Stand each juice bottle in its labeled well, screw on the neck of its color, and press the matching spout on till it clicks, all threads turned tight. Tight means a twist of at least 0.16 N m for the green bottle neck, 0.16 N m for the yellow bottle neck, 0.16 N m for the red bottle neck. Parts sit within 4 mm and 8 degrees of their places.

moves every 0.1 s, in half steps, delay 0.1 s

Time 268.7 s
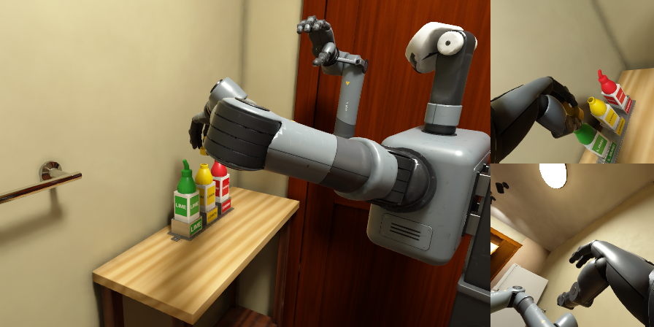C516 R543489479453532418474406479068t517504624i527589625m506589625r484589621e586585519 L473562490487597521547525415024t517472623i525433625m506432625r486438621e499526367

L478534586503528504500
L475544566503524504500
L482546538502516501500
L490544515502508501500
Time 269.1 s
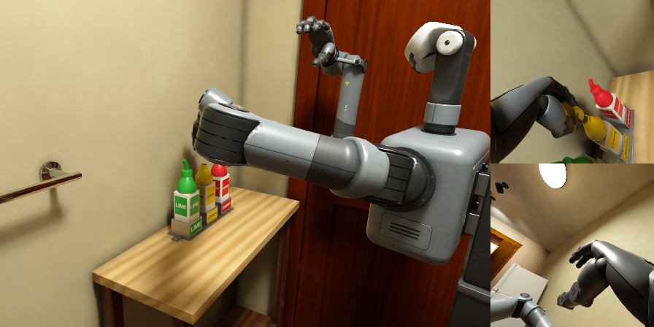C516 R542489479453532418473406479068t517504624i527589625m506589625r484589621e586585519 L469571509490597524528526408024t517472623i525433625m506432625r486438621e492531385

L495530502
L499514497
L501504498
hold
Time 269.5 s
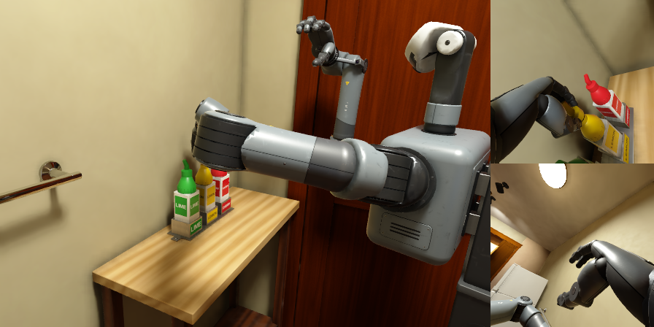C516 R542489479453532418474406479068t517504624i527589625m506589625r484589621e586585519 L469575509489596525527527407024t517472623i525433625m506432625r486438621e492533385

hold
hold
L500502500499500502500
L501504503496500503500
L501506503
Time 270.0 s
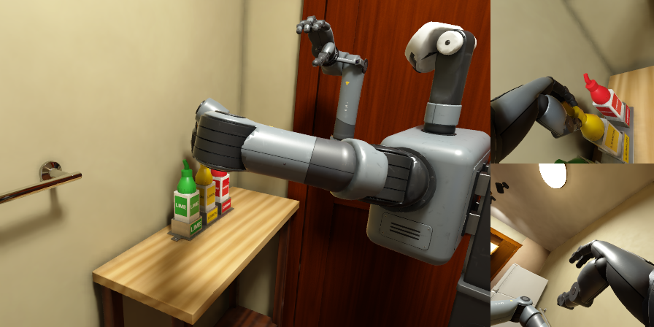C516 R542489479453532418474406479068t517504624i527589625m506589625r484589621e586585519 L469575509489596524527526407024t517472623i525433625m506432625r486438621e492533385

L501506503
L500506500498500499500
L500506500496500498500
L498508504490500492500
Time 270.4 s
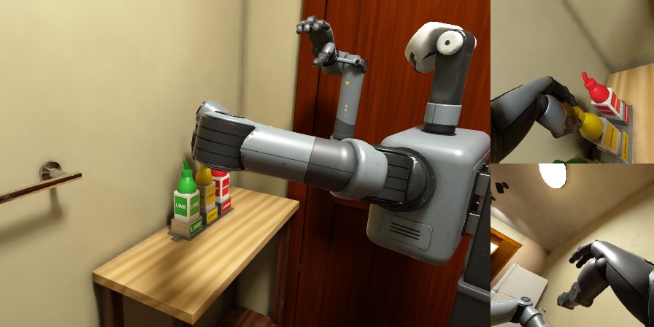C516 R542489479453532418474406479068t517504624i527589625m506589625r484589621e586585519 L469577509489597522527525407024t517472623i525433625m506432625r486438621e492533386

L496508507486500488500
L497508505489500492500e501488519
hold
hold
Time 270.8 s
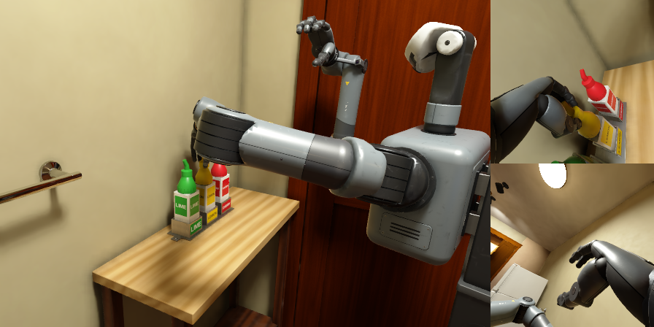C516 R542489479453532418473406479068t517504624i527589625m506589625r484589621e586585519 L468578510494599515528516405024t517473623i525433625m506432625r486438621e491532390

hold
hold
hold
hold
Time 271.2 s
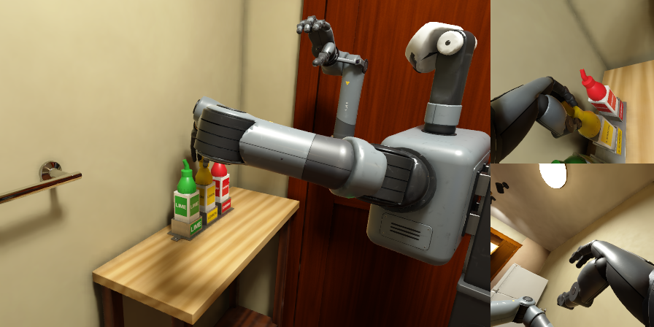C516 R542489479453532418474406479068t517504624i527589625m506589625r484589621e586585519 L468578510494599515528516405024t517473623i525433625m506432625r486438621e492532391

hold
L500500500
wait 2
L502506501t504467486i498522492m500512495
L502512501t506460481i498526490m500514494
L500516500t506459480i498527489
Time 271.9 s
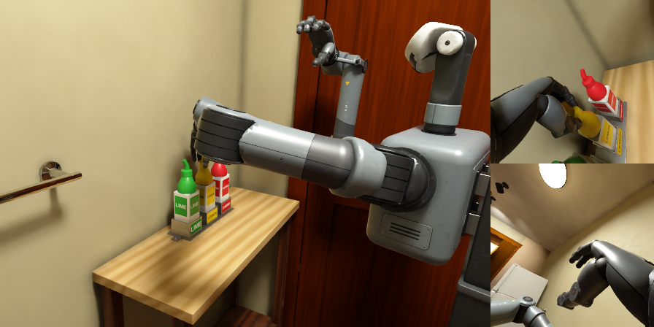C516 R542489479453532418474406479068t517504624i527589625m506589625r484589621e586585519 L468579510494599515528516405023t517472623i525433625m506432624r486438621e492532391

L500518500t507457479i498529489m500516494r500502500
L500524500
L498532499
L498536499
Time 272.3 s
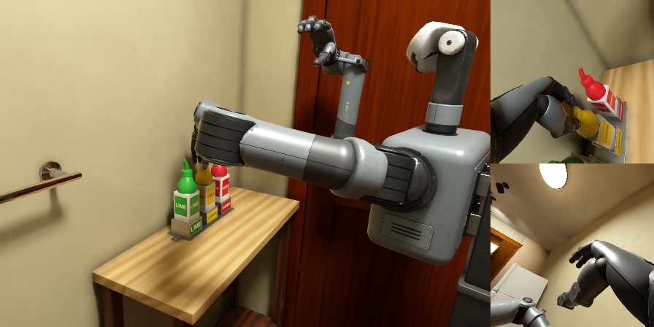C516 R543489478453532418474406479068t517504624i527589625m506589625r484589621e586585519 L469580510494599516528517405023t514471623i525433625m506432625r486440621e491533391

L496542498
L496544500
L496546500
hold
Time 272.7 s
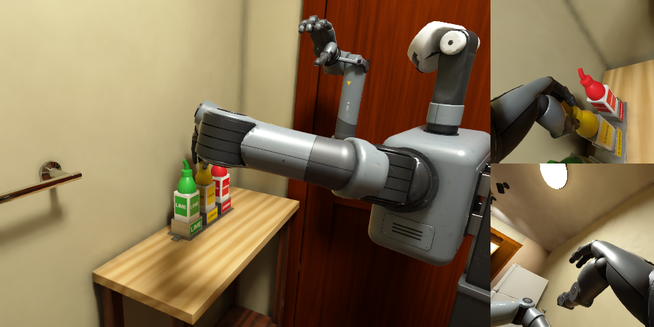C516 R544489478453532418474406479068t517504624i527589625m506589625r484589621e586585519 L469580510493598517528519406023t513471622i525433625m506431625r486440621e491533390

hold
L496544503
hold
L495542502t509460481i498526490m500516495
L495530502t508465485i498523492m500514496
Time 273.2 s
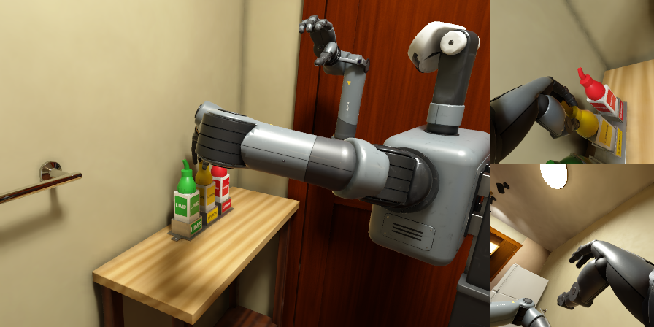C516 R544489478453532418474406479068t517504624i527589625m506589625r484589621e586585519 L469580510493598517528519406022t513471622i525433625m506431625r486440621e491533390

L496514503t508468488i498521493m500513496
L496502503t507471489i498520493m500513496
L497492501t507473490i498519494m500512496
L498492499t506474491i499517494m500511496
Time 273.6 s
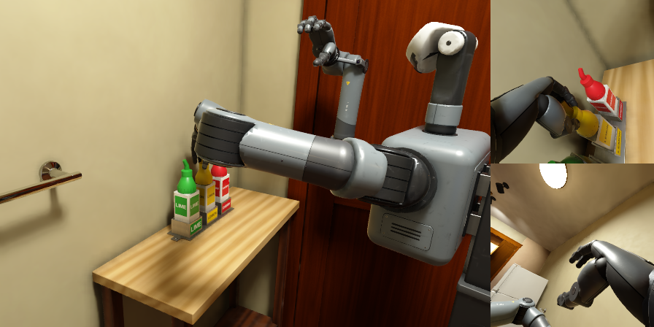C516 R543489479453532418474406479068t517504624i527589625m506589625r484589621e586585519 L469580510494599515528516405023t513472623i525433625m506431625r486440621e491533391

Lt505475492i499517495m500510497
Lt505476492
Li499516495
hold
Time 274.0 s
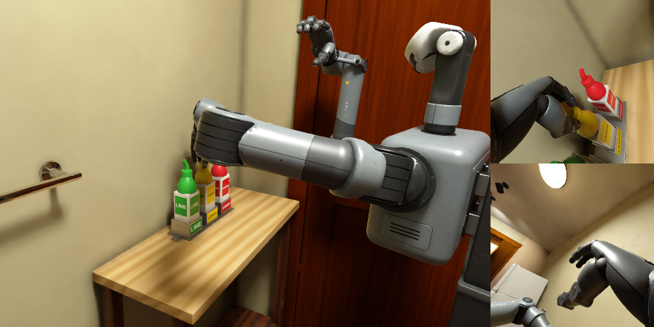C516 R543489479453532418474406479068t517504624i527589625m506589625r484589621e586585519 L469579510494599515528516405024t514472623i525433625m506431625r486440621e491533391

Lt505474492
L500500500t502487497i499508498m500505499
L501504498t500500499i500501500m500501500
L500506500t500501500i500499500m500499500r500499500
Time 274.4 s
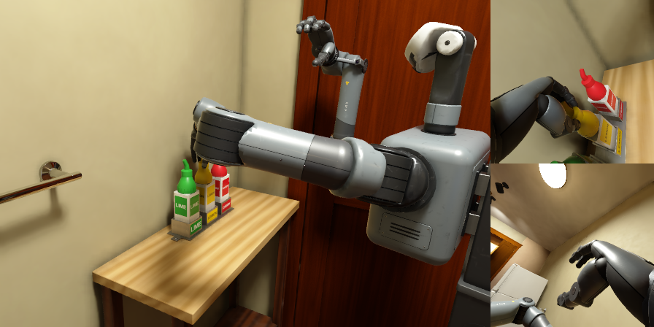C516 R542489479453532418474406479068t517504624i527589625m506589625r484589621e586585519 L468579510494599515528516405025t514473623i525433625m506431625r486440621e491532391

Lt500501500i500498500m500498500r500498500
L500488500t500501500i500498500m500497500r500497500
L501464498t500502500i500497500m500497500r500496500
L502438492504500500500t502508500i501493499m500493499r499489500e507474492
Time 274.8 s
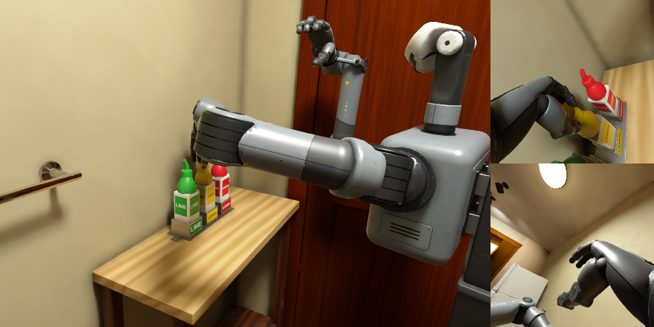C516 R542489479453532418473406479068t517504624i527589625m506589625r484589621e586585519 L468578510494599515528516405030t513476623i526430625m506429626r486438621e491532391

L505420482508500502500t502512500i501488499m500489499r498482500e511468476
L508426461514500503500t502512500i501489499m500490499r499484500
L511450438525500504500t502507500i501493500m500495500r499489500
L512476424532500504500
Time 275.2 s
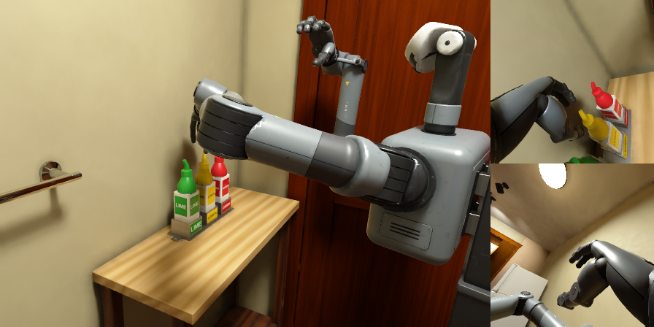C516 R543489479453532418474406479068t517504624i527589625m506589625r484589621e586585519 L470562504493597523528525407053t516488623i527418624m506417624r484420621e493527384

L512490420534500505500
L512498427531500506500
L513500439528500504500
L510502453521500503500
